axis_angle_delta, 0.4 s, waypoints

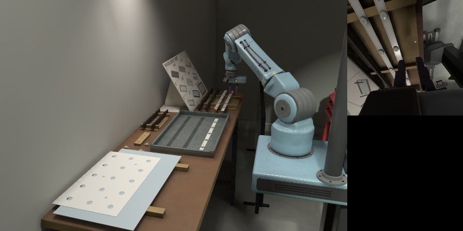R 361 -550 78, -1 0 -100, -100 0 1, 21. Base. Camera 138 1160 583, 29 -89 -35, -95 -30 -3

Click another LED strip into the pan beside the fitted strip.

position: 2.9 -1.3 -3.7; rotation: 0.34 0.07 -0.94 0.1
base: 0.0 0.0 0.0
